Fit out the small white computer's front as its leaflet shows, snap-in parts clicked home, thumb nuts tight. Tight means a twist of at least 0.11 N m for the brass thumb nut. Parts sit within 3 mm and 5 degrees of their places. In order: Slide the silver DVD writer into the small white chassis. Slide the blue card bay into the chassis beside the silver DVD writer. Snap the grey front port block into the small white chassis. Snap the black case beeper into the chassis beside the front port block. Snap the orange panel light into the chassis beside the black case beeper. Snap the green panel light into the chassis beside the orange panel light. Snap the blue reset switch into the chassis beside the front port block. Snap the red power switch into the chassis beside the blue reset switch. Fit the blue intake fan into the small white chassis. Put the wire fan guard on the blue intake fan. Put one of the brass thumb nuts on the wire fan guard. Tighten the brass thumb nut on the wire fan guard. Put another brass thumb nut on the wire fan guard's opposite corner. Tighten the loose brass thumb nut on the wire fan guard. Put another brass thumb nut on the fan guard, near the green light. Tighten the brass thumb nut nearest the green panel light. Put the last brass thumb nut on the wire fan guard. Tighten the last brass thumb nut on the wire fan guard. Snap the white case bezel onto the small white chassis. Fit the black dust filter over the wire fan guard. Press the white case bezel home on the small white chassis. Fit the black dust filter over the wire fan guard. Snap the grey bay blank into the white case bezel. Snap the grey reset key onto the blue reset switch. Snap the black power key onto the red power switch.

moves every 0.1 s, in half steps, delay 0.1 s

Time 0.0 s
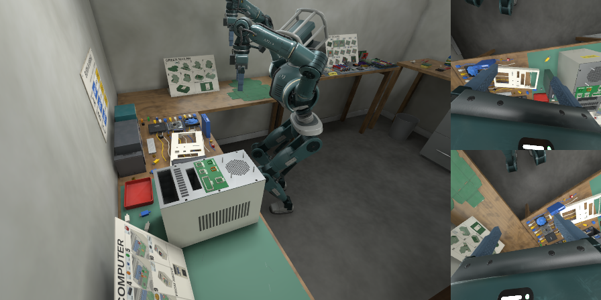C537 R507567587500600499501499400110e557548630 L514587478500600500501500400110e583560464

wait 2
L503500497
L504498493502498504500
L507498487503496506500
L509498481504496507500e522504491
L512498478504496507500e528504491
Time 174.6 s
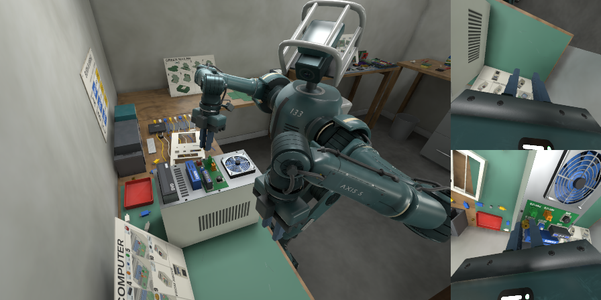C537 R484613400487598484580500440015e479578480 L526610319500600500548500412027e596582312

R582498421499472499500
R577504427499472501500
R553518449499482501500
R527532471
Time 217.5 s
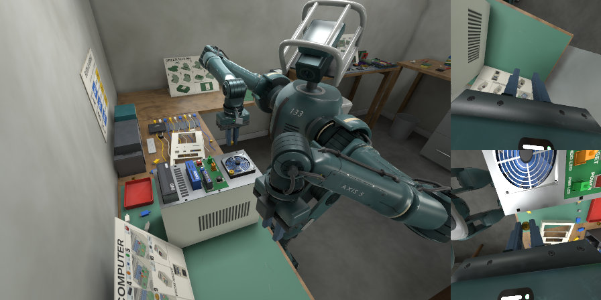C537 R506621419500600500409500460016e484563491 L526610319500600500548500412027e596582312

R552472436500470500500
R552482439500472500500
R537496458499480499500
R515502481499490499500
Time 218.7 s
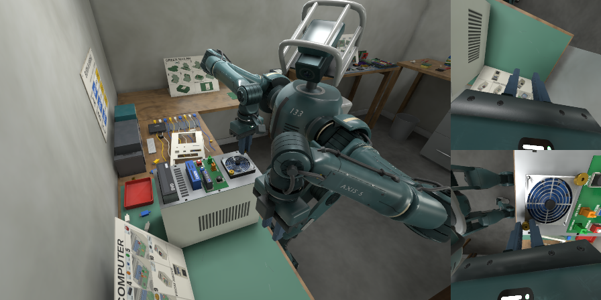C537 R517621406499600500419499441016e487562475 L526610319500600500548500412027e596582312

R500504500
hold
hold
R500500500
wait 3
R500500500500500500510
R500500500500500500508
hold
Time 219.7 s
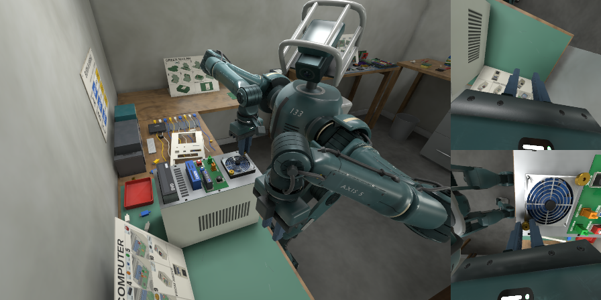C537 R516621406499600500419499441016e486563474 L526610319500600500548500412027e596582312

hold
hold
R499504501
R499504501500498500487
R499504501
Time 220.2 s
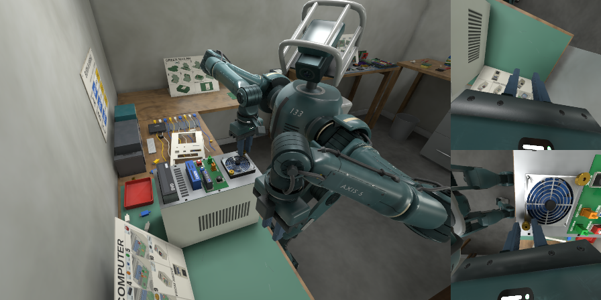C537 R516622406499600500419499441024e486563475 L526610319500600500548500412027e596582312

hold
hold
R500500500500500500493
hold
R500500500500500500504
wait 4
R499500501500542500500
R499502501500586500500
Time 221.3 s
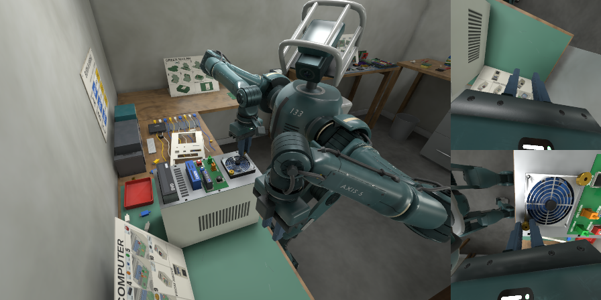C537 R516622407499600500418499442016e486563475 L526610319500600500548500412027e596582312

R499502501500606500500
R499502501500606500500e521464504
R499502501500608500500
R499502501501608501500
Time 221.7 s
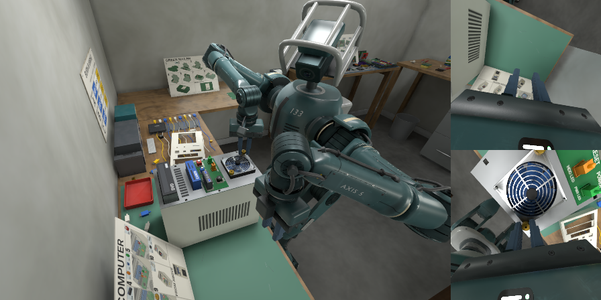C537 R516622406500600500401500513016e489558476 L526610319500600500548500412027e596582312

R499502501501606501500
R499502501501606501500
R499502501501606501500e535460500
R499502501501608501500
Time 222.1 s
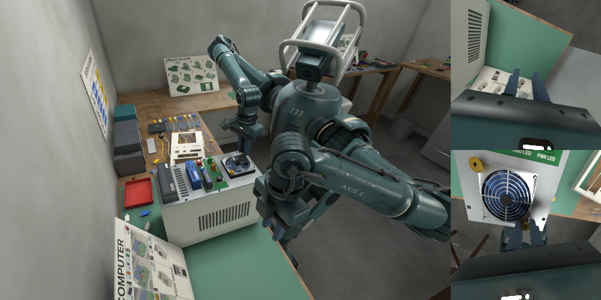C537 R516622406500600500437500578016e494551476 L526610319500600500548500412027e596582312

R499502501500608503500
R499502501500606503500
R497502503501606501500
R497502503500606500500
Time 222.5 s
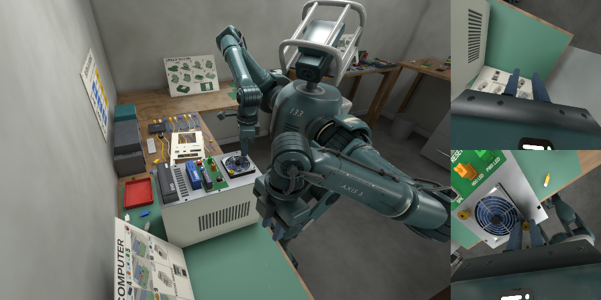C537 R516622406500600500509500600016e502543476 L526610319500600500548500412027e596582312

R497502503501606501500
R497502503501600501500
R497502503501566501500
hold
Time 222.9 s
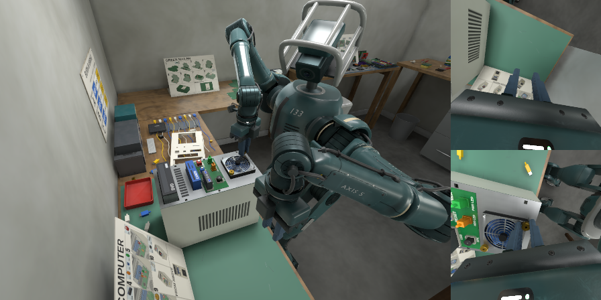C537 R517622406500600500572500569016e511537474 L526610319500600500548500412027e596582312

hold
hold
R499500501500500500500
hold
hold
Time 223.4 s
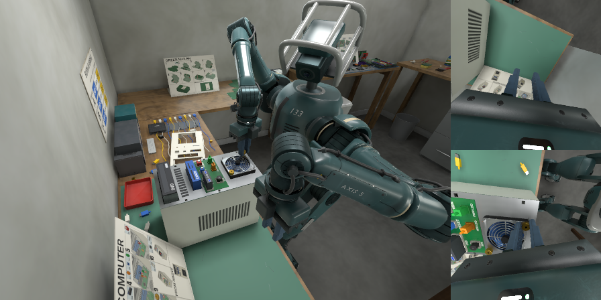C537 R517622406500600500576500565016e513536474 L526610319500600500548500412027e596582312

hold
R500500500500500500500
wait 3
R499502501501454501510
R499502501501410501507
R499502501500390500500
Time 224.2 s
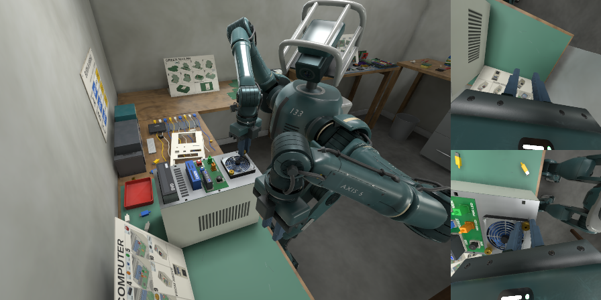C537 R517622406500600500569500572021e511536474 L526610319500600500548500412027e596582312

R500500500500392500500
R500500500500392500500
R500500500500392500500
R500500500501392499500
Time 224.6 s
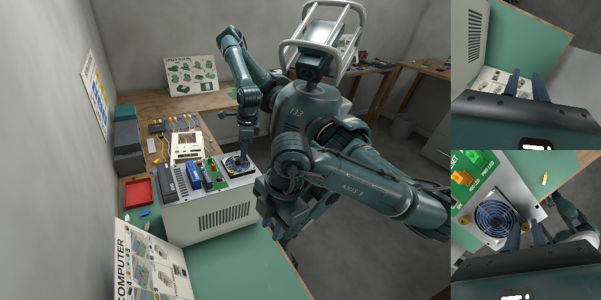C537 R516622407499600500498500600023e501544476 L526610319500600500548500412027e596582312

R500500500501392499500
R501500499500392500500e470534500
R501500499500390500500
R500500500500390500500
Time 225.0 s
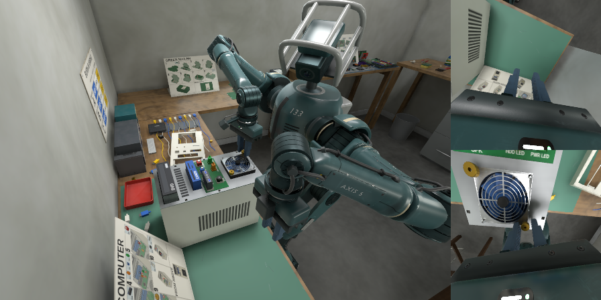C537 R516622407499600500429499570023e494552476 L526610319500600500548500412027e596582312

R500500500501392499500
R500500500501392499500e480530498
R501500499500392500500
R501500499499392499500
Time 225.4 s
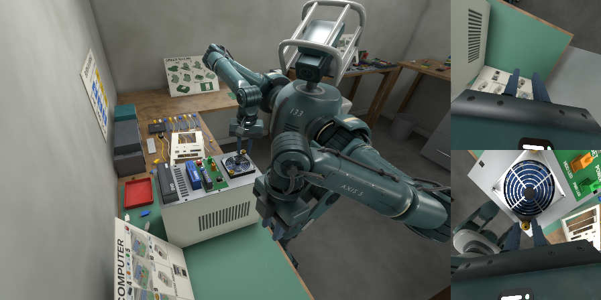C537 R516622407499600500400499499023e489559475 L526610319500600500548500412027e596582312

R500500500500392500500
R500500500500392500500
R500500500500392500500
R500500500501392499500e489526495
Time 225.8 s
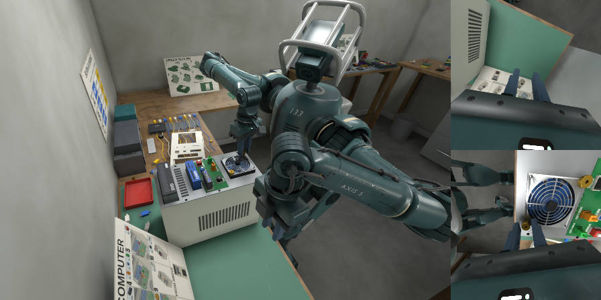C537 R516622407499600500429499430023e485566474 L526610319500600500548500412027e596582312

R500500500500392500500
R501500499500392500500
R500500500500392500500
R500500500501392501500
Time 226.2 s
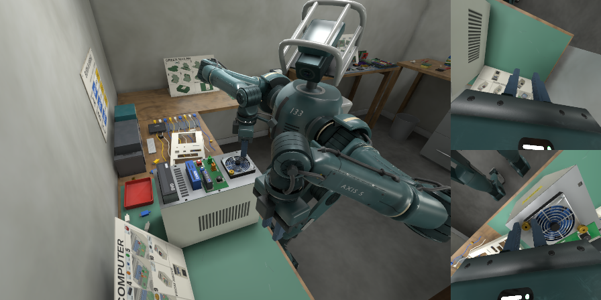C537 R516622407500600499498499400023e482572473 L526610319500600500548500412027e596582312

R500500500501390501500
R501500499500390500500e496522493
R500500500500406500488
R500500500500482500500
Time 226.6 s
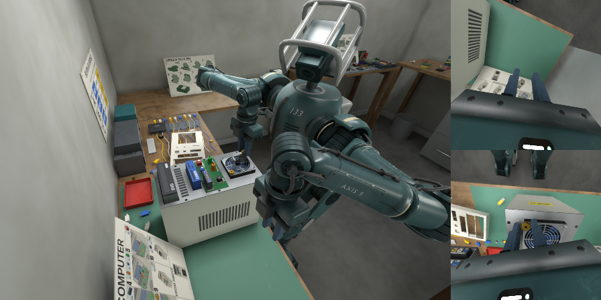C537 R516622407500600500569500428023e481578472 L526610319500600500548500412027e596582312

R500500500500564500500
R500500500500608500500
R500500500500616500500e509468508
R500500500500616500494
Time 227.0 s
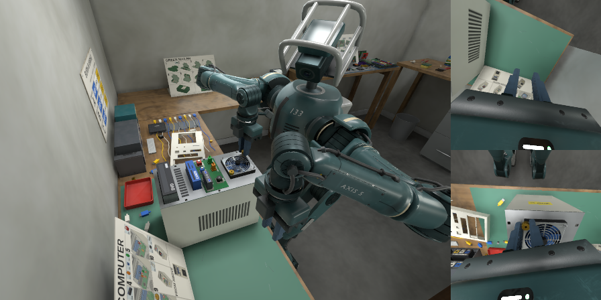C537 R516622407499600500551500414016e481576472 L526610319500600500548500412027e596582312

R500500500500618500500
R500502500500618500500
R500502500500616500500e513466507
R500502500500616500500
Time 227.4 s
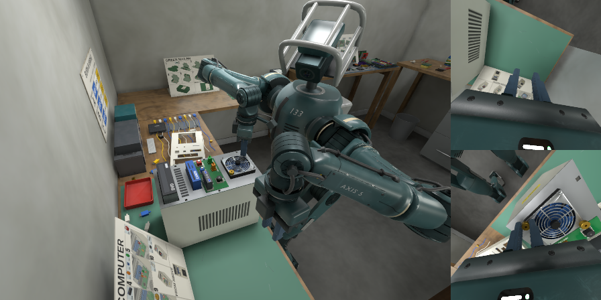C537 R516622407499600500470500405015e483570473 L526610319500600500548500412027e596582312

R500502500500616500500
R500502500500616500500
R500502500499616501500
R499502501499618501500e523460505
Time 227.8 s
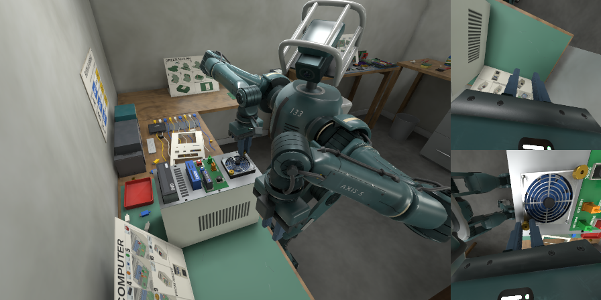C537 R516622407500600500409500458015e486563475 L526610319500600500548500412027e596582312

R499502501500618500500
R499502501500616500500
R499502501501616501500
R499502501501616501500e533458500
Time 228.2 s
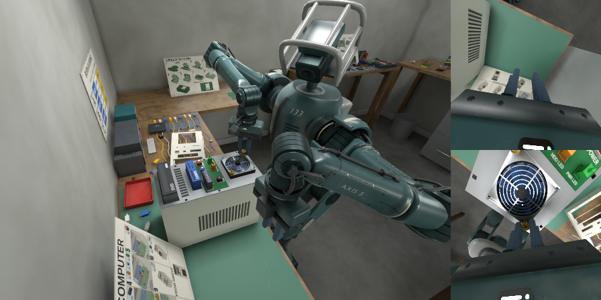C537 R516622406500600499408500539015e491555476 L526610319500600500548500412027e596582312

R499502501501618501500
R499502501501616501500
R499502501501616501500
R499502501501616501500
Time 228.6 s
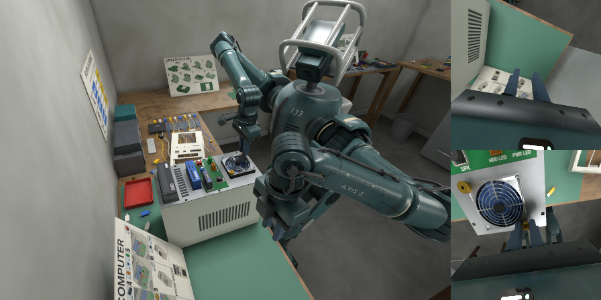C537 R516622406500600500467500594015e498547476 L526610319500600500548500412027e596582312

R497502503501618501500e551458495
R497502503500616503500
R497502503500616503500
R497502503501616501500
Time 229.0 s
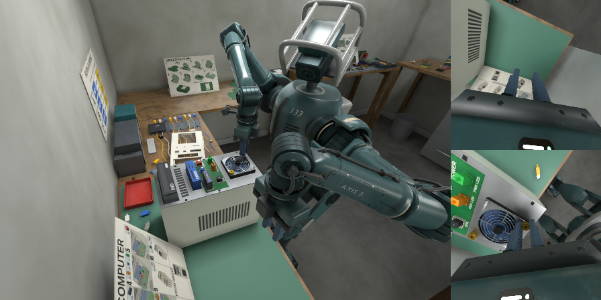C537 R516622406500600500548500588015e507539475 L526610319500600500548500412027e596582312

R497502503500610500500
R499502501500570500500
R497502500501528501500
R497502500501504501500
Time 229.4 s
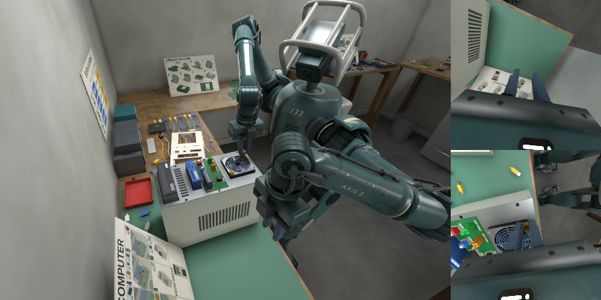C537 R517622407500600499594500535015e517534474 L526610319500600500548500412027e596582312

hold
R500500500500500500500
hold
hold
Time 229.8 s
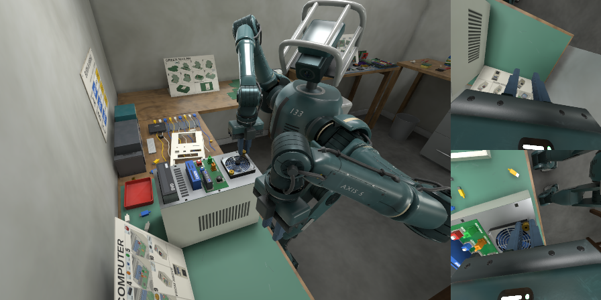C537 R517622407500600500595500532015e517533473 L526610319500600500548500412027e596582312

hold
R499502501500450500510
R499502501500406500508
R499502499500386500500
R500500500500384500500
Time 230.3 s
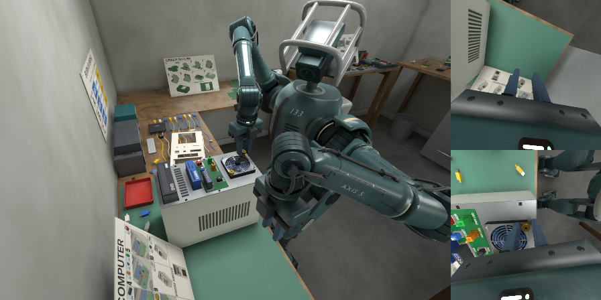C537 R516622407500600500579500561025e513536474 L526610319500600500548500412027e596582312

R501500499500384500500
R500500500500384500500
R500500500501386499500
R500500500501386499500
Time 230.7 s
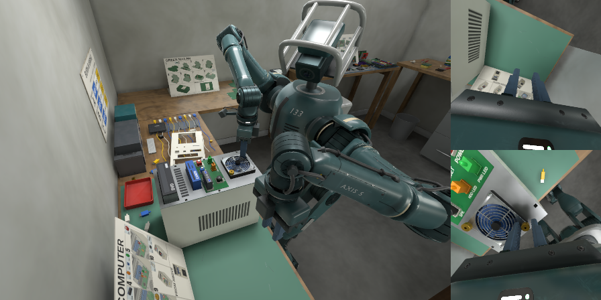C537 R516622407499600500509500600023e502543476 L526610319500600500548500412027e596582312

R501500499500386500500
R501500499500384500500e470534500
R500500500500384500500
R500500500500386500500
